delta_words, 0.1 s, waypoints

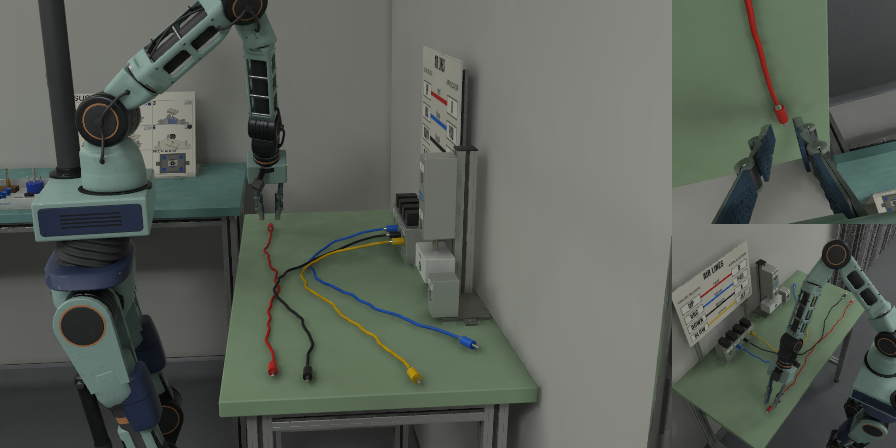R -177 553 1945, -3 87 49, -100 0 -7, 28. Base. Camera 1469, 0 29 96, 100 1 0

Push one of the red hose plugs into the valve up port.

R near 1 tipaway 0 B499500500
